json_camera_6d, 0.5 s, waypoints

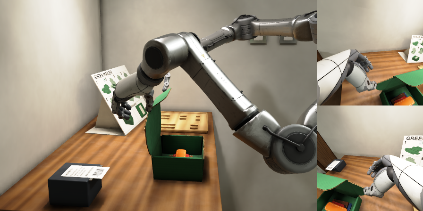R -6 -63 1328, 1 88 -47, -99 9 14, 40, tips 14 23 134, 25 79 135, 6 79 135, -11 80 131. L -57 6 946, 18 60 78, 98 -9 -15, 40, tips 14 -23 134, 25 -78 135, 6 -79 135, -11 -79 131. Base. Camera 463, -1 -98 -22
{"right": {"position": [-0.006, -0.063, 1.328], "rotation": [-0.163, -0.462, -0.872, -0.987, 0.089, 0.137], "gripper": 0.040, "thumb": [0.014, 0.023, 0.134], "index": [0.025, 0.079, 0.135], "middle": [0.006, 0.079, 0.135], "ring": [-0.011, 0.080, 0.131]}, "left": {"position": [-0.057, 0.006, 0.946], "rotation": [0.023, -0.793, 0.609, 0.984, -0.090, -0.155], "gripper": 0.040, "thumb": [0.014, -0.023, 0.134], "index": [0.025, -0.078, 0.135], "middle": [0.006, -0.079, 0.135], "ring": [-0.011, -0.079, 0.131]}, "base": [0.000, 0.000, 0.000]}

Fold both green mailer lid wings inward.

{"right": {"position": [0.002, -0.004, 1.296], "rotation": [-0.133, -0.463, -0.876, -0.991, 0.036, 0.131], "gripper": 0.040, "thumb": [0.014, 0.023, 0.134], "index": [0.025, 0.078, 0.135], "middle": [0.006, 0.079, 0.135], "ring": [-0.011, 0.080, 0.131]}, "left": {"position": [-0.036, 0.060, 1.010], "rotation": [0.058, -0.796, 0.602, 0.989, -0.036, -0.143], "gripper": 0.040, "thumb": [0.014, -0.023, 0.134], "index": [0.025, -0.078, 0.135], "middle": [0.006, -0.079, 0.135], "ring": [-0.011, -0.079, 0.131]}, "base": [0.000, 0.000, 0.000]}
